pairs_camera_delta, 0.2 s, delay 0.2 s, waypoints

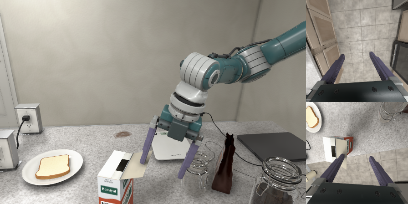R 22 144 471, -28 88 39, 94 34 -9, 80. L 110 276 -8, -4 93 36, 15 36 -92, 80. Camera 516, 4 -93 -36

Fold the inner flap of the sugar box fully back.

R: position x=+1 y=+1 z=+0 rotation rx=-0.1 ry=+0.1 rz=+0.0 | L: position x=+0 y=+0 z=+0
